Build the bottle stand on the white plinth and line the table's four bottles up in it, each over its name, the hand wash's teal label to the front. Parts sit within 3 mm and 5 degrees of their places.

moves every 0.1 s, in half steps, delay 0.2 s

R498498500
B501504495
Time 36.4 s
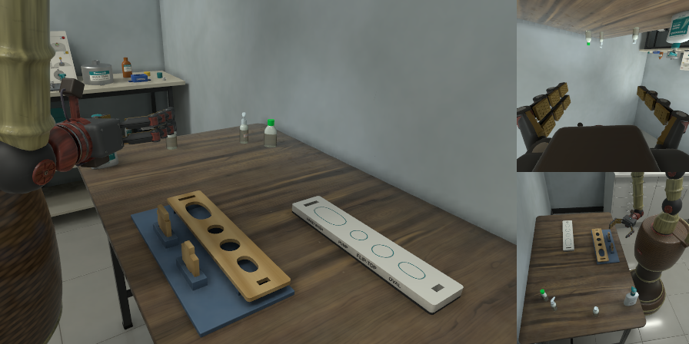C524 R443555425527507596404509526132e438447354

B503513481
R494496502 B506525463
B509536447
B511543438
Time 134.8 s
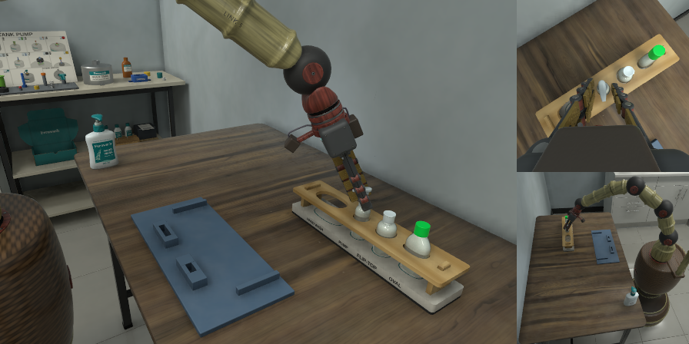C524 R552588415546589502503501400036e428475403

R445414519498496500500
R434426542498494500500
R427448566498492502500
R427466584500490502500
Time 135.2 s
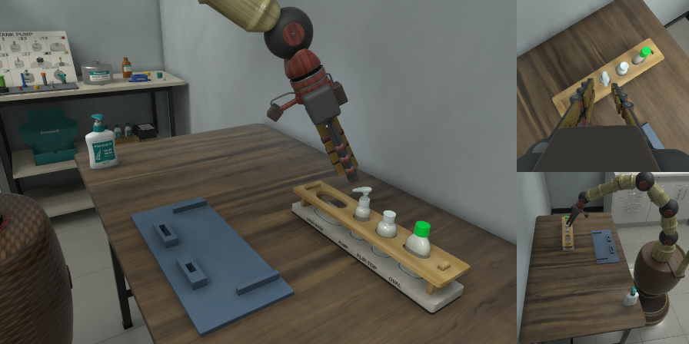C524 R542571418547588503506500400038e415465404

R429478592500490502500
R431486595500490502500
R432492597500490502500
R429496596500490502500
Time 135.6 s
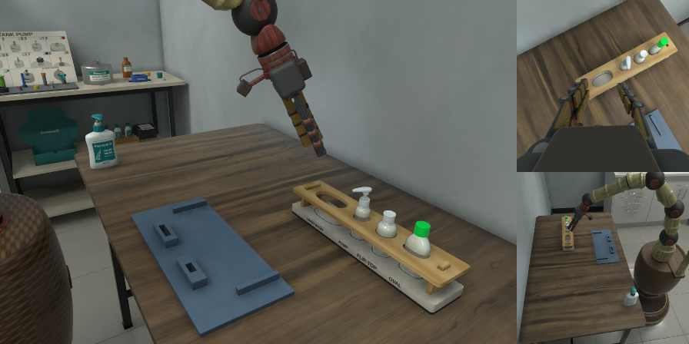C524 R525566439546589506513500401064e403459409

R427496594500490502500
R424496591500490502500
R421496588500490502500
R419496584500490502500
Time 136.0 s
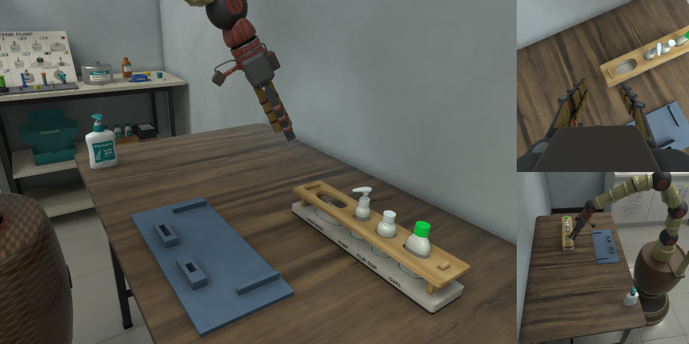C524 R512566456545589508519499402064e395456413

R413496579502492502500
R410496576502490502500
R407496570500490502500
R404496567501490504500
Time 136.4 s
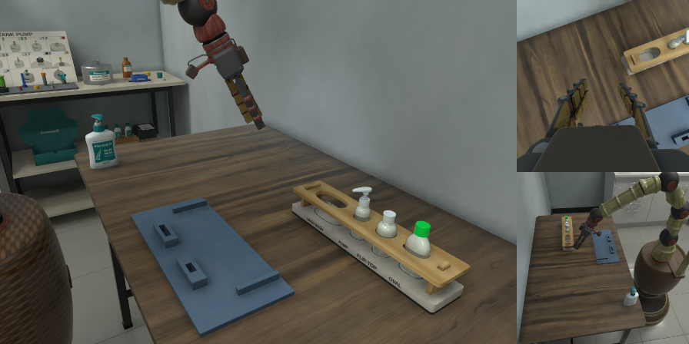C524 R494566474544589511525500403064e386454415

R401496561501490504500
R398496556500490502500
R396496550500490502500
R394496547500490502500e466490493
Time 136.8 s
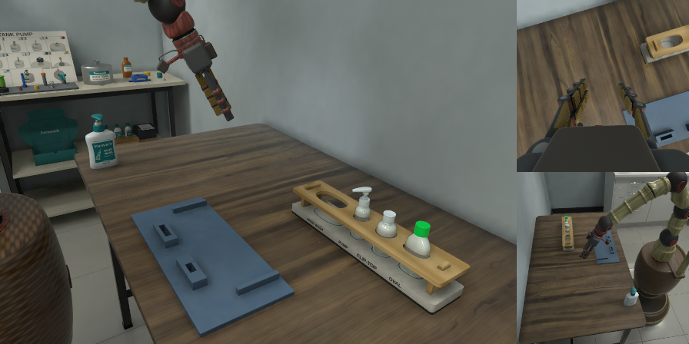C524 R471565488543589514533499406064e377452415

R390496541501490504500e467490489
R389494535501490504500e466492485
R388496529500490502500e467494481
R386496524500490502500e468494478
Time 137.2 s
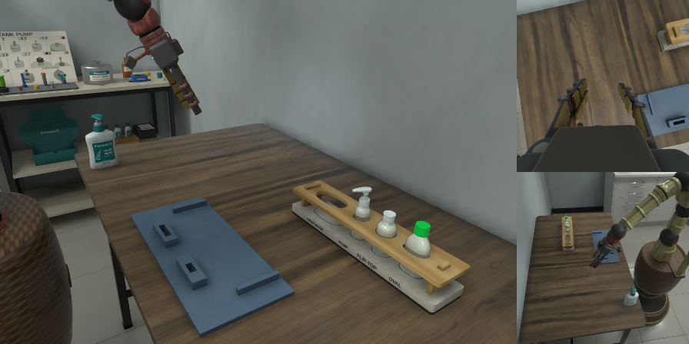C524 R451565496541590516538499408064e368450412

R386498520501490504500e472496476
R385496516501490504500e474498475
R383496510498490502500e477498472
R382496506498490502500e481498471
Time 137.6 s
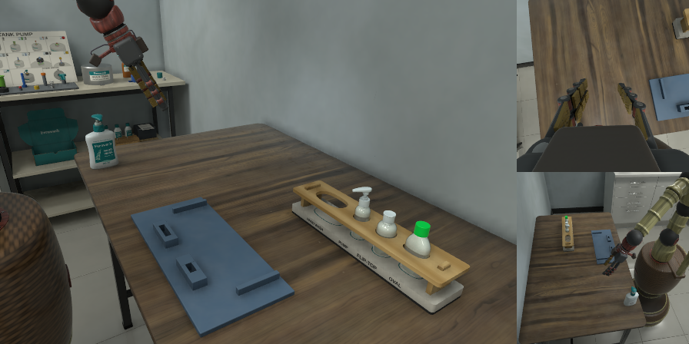C524 R427564501540590519545499411064e361450405

R382498502501490504500e485498471
R383498498501490504500e489498472
R382498494499490504500e493498477
R382500494499492504500
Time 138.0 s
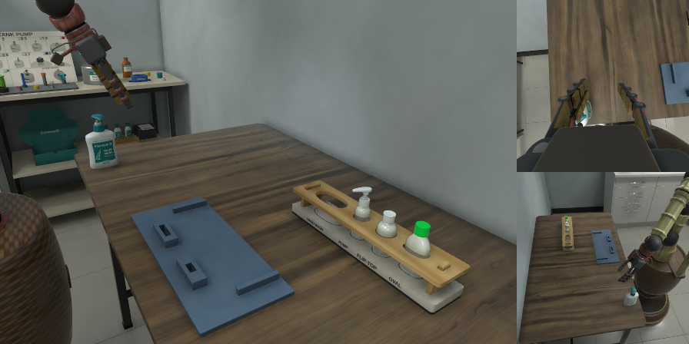C524 R402564502539590522551499414064e357449398

R386508495499492504500
R393518498498490502500
R416530502498492502500
R454540506501494504500
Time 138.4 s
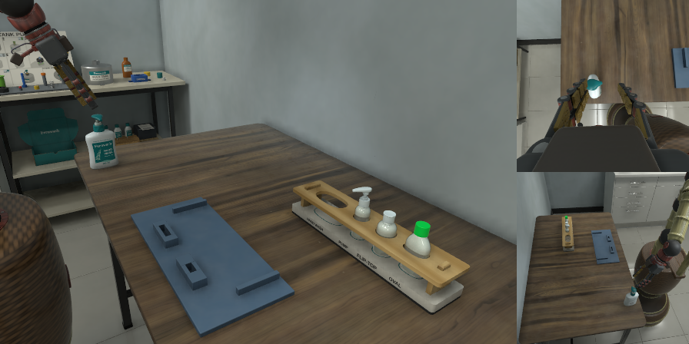C524 R378566501537590524556499417064e357450396

R483534508501496504500
R497516503
hold
hold
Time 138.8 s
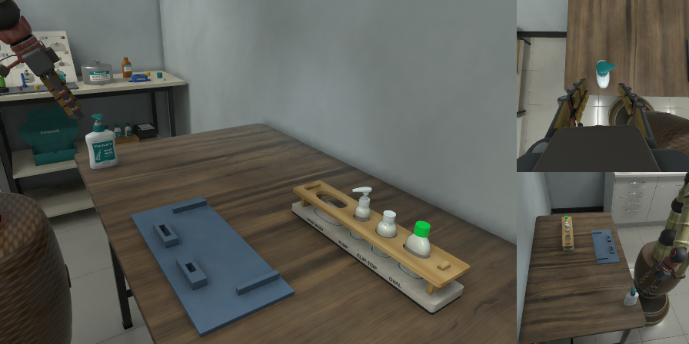C524 R372573503535590525559499419064e357451400

hold
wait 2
R501498496
hold
hold
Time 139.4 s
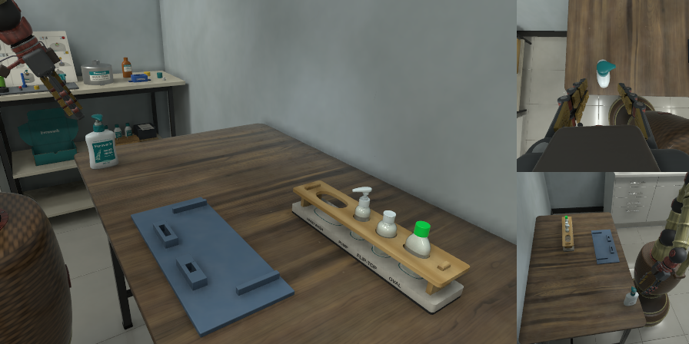C524 R372573503535591525559500419064e357450400

R499496496
hold
R499496496500498500500
R500498498500494500500
R502500498502490498500
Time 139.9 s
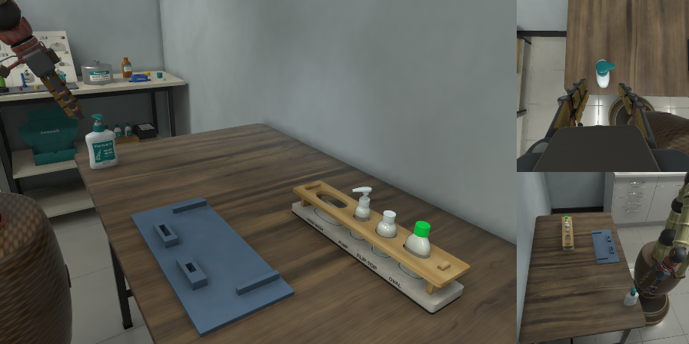C524 R372573502534591525559500420064e357450400

R508512500502492498500
R515526503502494500500
R523544509
R524554515
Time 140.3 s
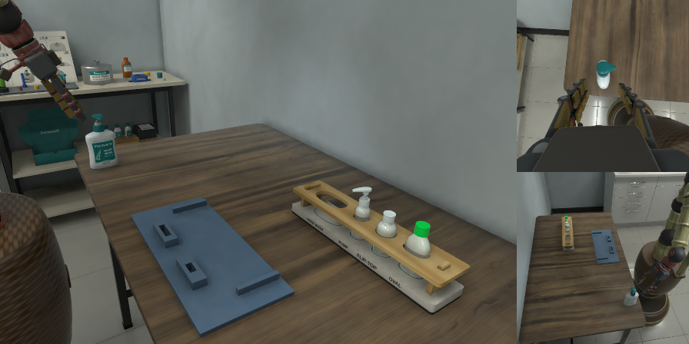C524 R374576503534590527563500423064e357451401

R524560517
R522558516
R519550512
R517540511502500500483
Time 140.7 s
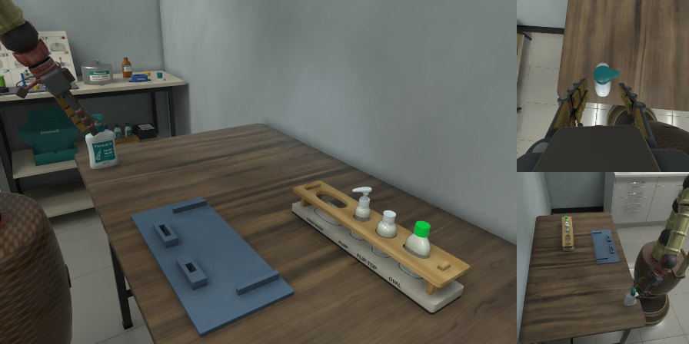C524 R380590507533590527564500423064e357454412

R512530509
R510522506
R504512501
hold
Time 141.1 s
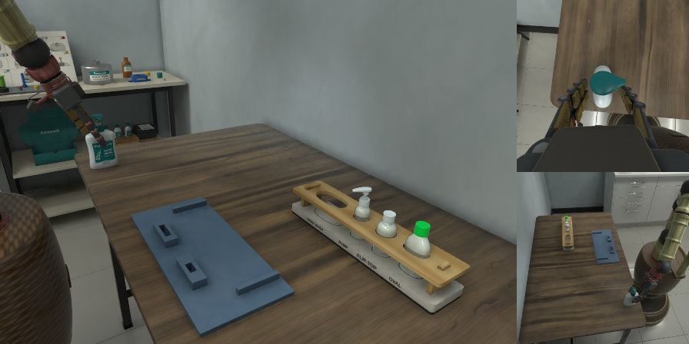C524 R382597509533590528564500423063e358457419

hold
R499496496500500500483
hold
hold
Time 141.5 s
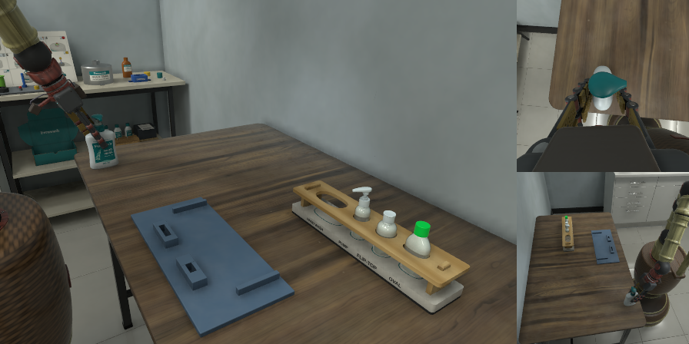C524 R382597509533590528564500423041e358458419

hold
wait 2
R502478498500502500500
R507458494500506500500
R526434486500516500500
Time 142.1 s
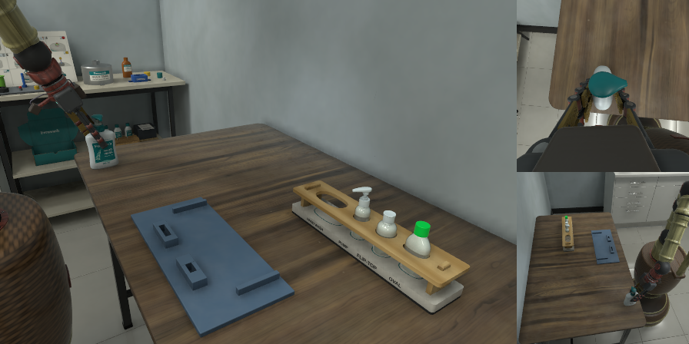C524 R382597509533590527564500423041e358457418

R550424474500524500500
R572430465500528500500
R588446455500528500500
R598460451500530498500
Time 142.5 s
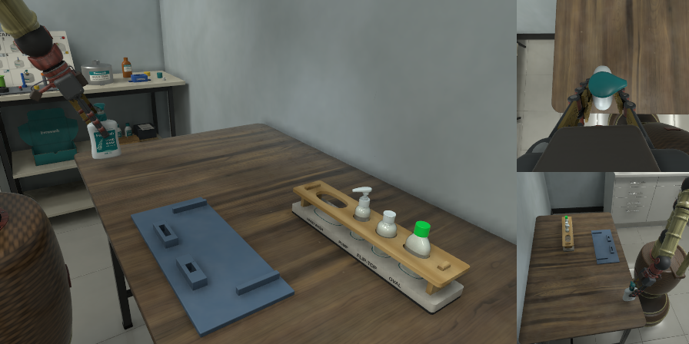C524 R390584506536590523553500415041e358453410

R602466452500530498500
R604472452500530498500
R604476450500530498500
R603482448499530496500
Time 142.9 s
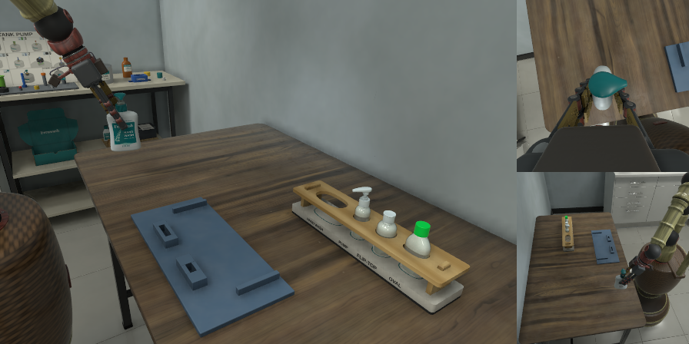C524 R413577495540591514532500405041e360451406

R603484448499532496500
R604486450502532498500
R605488450502530498500
R605490448500530498500
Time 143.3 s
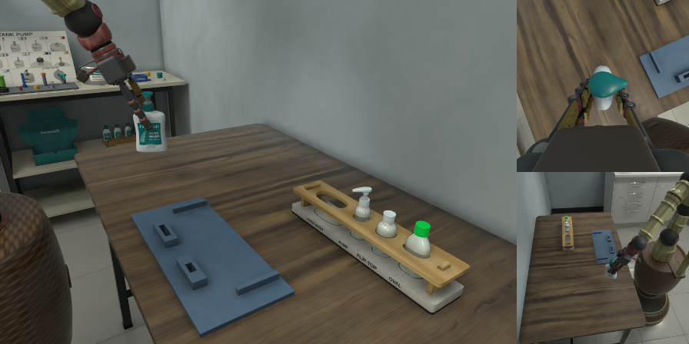C524 R432574486542591505513500401041e363451407

R603488448500530498500
R603488448499530496500
R603490448499530496500
R604490450500530498500
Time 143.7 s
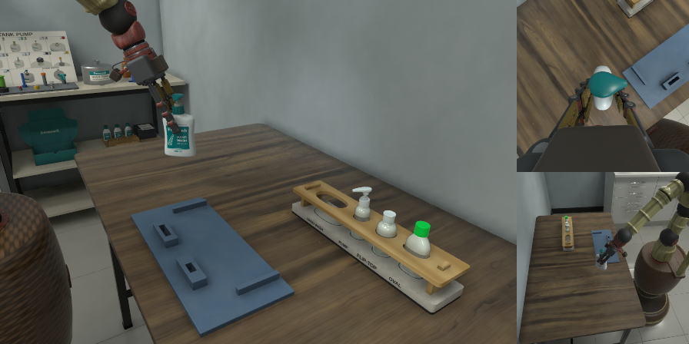C524 R454573476542591497492500400041e370452412

R605490450500530498500
R605488448500530498500
R603488448500530498500
R603488448499530496500
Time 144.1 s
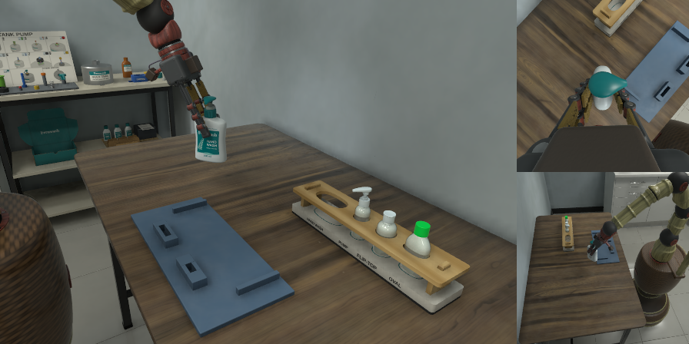C524 R476572466540591487470500405041e382455417

R604490450499530496500
R604488450500530498500
R604490450500528498500
R603492448500528498500
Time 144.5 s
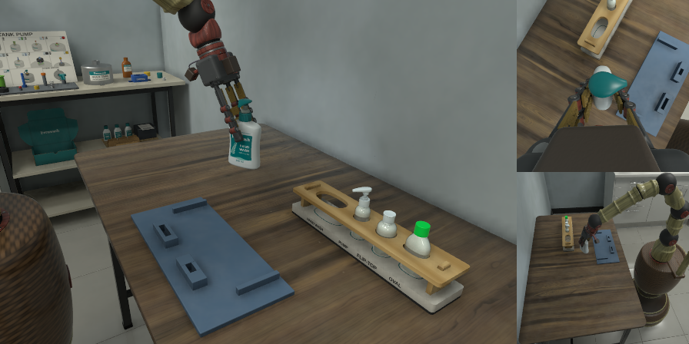C524 R497570456536591479450500413041e396459421

R603492448501530496500
R604494450501530496500
R602500450500528498500
R598512451500528498500
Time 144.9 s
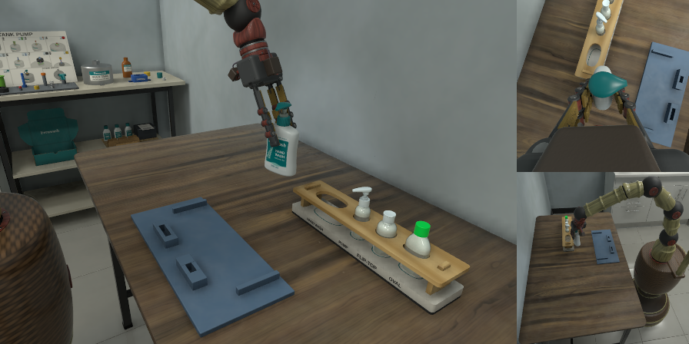C524 R519570446531591472433500426041e413467423

R590522455500528498500
R566530467499522496500
R539534481499516496500
R513520493
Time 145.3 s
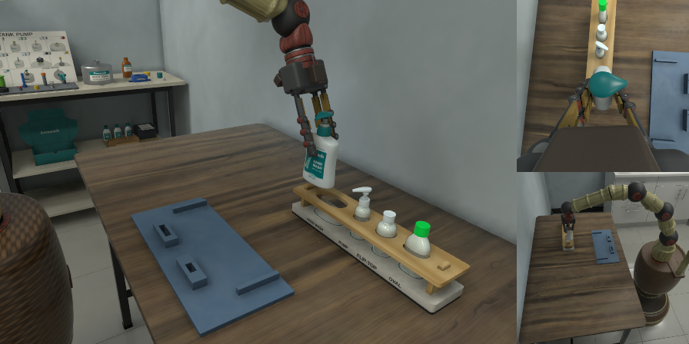C524 R541575436523591466418499443041e430479424

R502502498500502498500
R496494501
R496496501500500498500
hold
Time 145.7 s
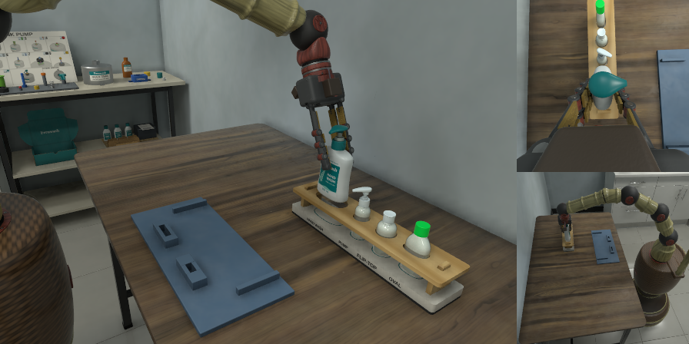C524 R543578435523591465416500446041e432482424

hold
hold
hold
hold
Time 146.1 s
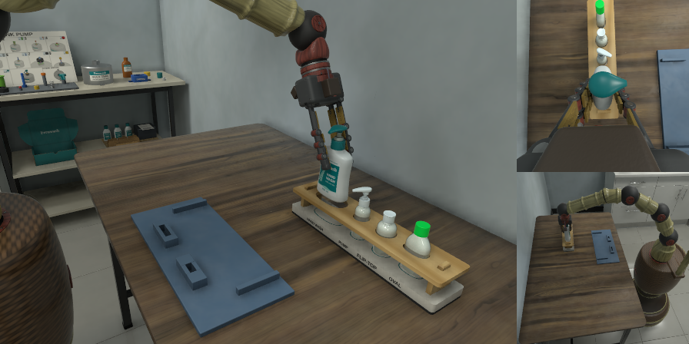C524 R543578435523591465416500446041e432482424

R496494501
hold
hold
hold
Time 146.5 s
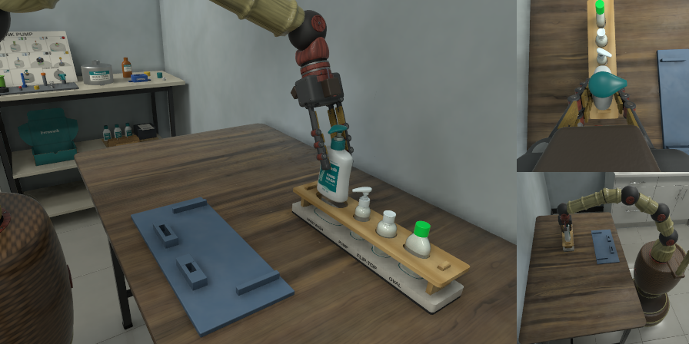C524 R542578435523591465416500446041e432482424

R498500498
R498504498
R498506498
R498506500
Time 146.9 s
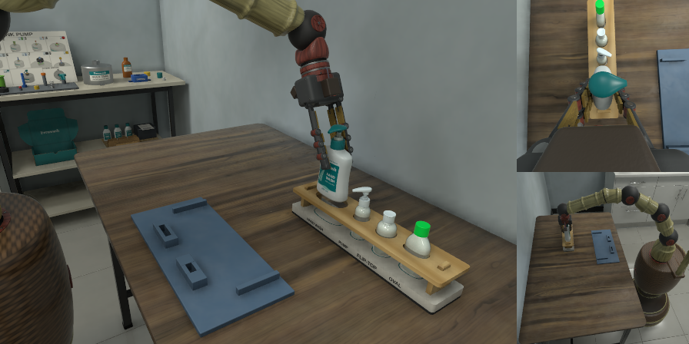C524 R542578435523591465416500446041e432482424

R498508500
R498512500498498500500
R498520500
R498530500
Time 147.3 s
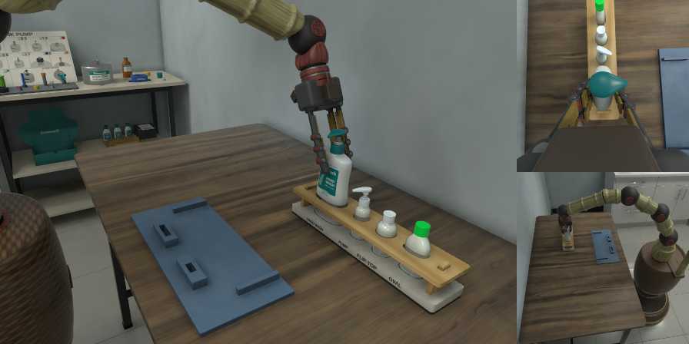C524 R542581435523590464416500446041e433483425

R498532498
R498528498
R496520501
R496514501
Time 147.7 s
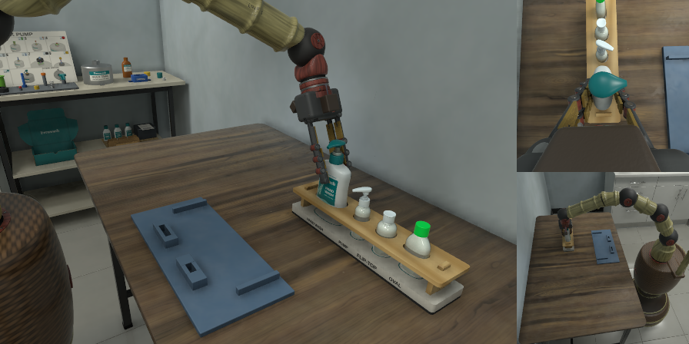C524 R543589435523590464417500445041e435486425

R498506500
R498502498
hold
hold
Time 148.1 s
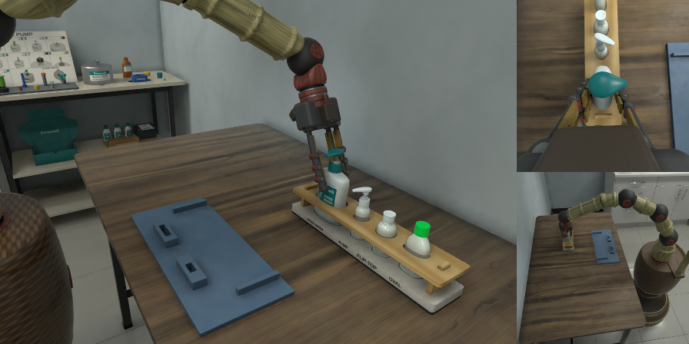C524 R543592435523590464417500445041e435487426

R498498500500500500517
hold
hold
hold
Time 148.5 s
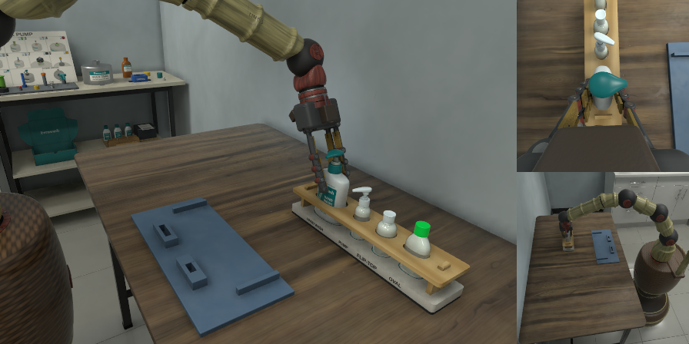C524 R542592435523590464417500445041e435487426

hold
hold
hold
hold
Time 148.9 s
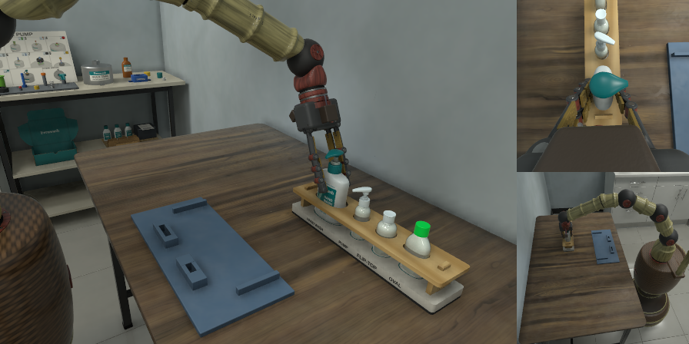C524 R543592435523590464417500445052e436487426

R496492499
R493478506
R489458515
R481432525
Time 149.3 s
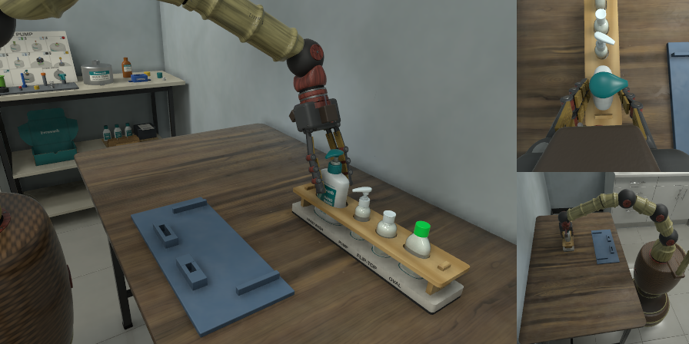C524 R542591435523590464417500445058e435486426

R476416532
R473406537
R471406535500502500540
R463410529500502500540
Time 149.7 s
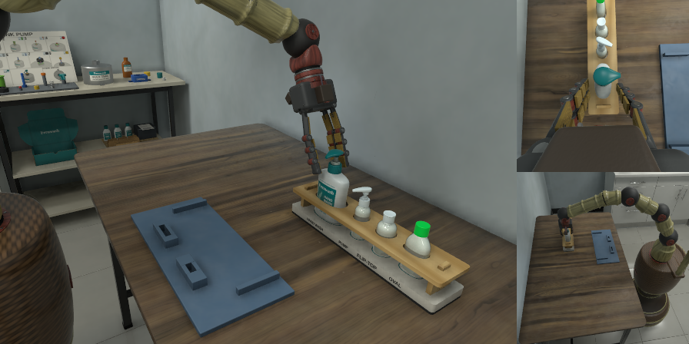C524 R538575442524590464417500445058e429480427

R453418519500500500540
R433430503500500502540
R415444488500500502540
R409458478500500500540
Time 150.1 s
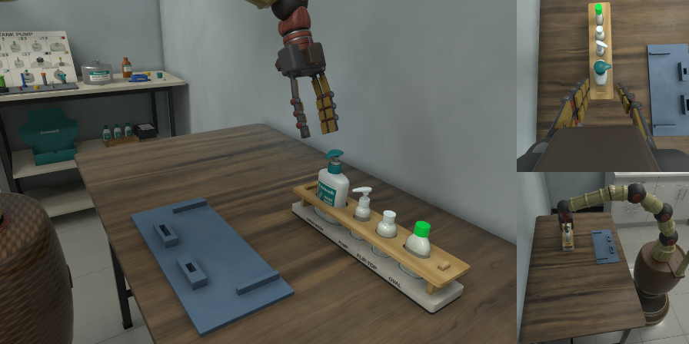C524 R530560446524590464417500445061e419471426

R412466475500500500538
R428474479
R449482485
R473492490
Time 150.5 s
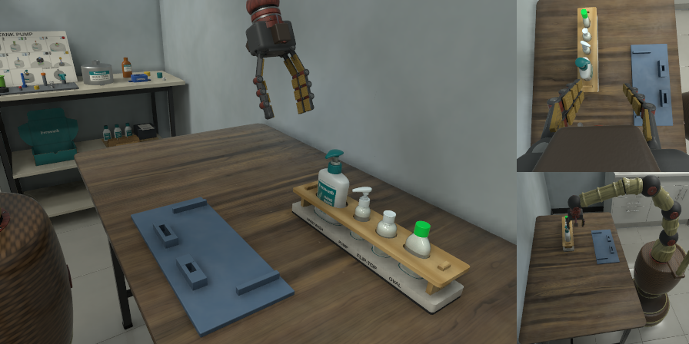C524 R510551442525590465417501445098e403460420

hold
R500498498500502502500
hold
R497496497
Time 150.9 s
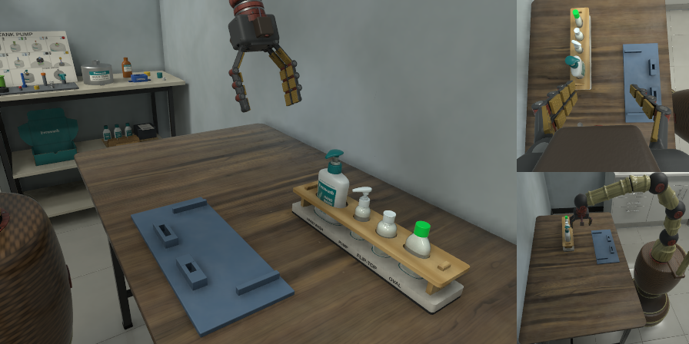C524 R507550441524590464417500445110e401459419

hold
hold
hold
hold
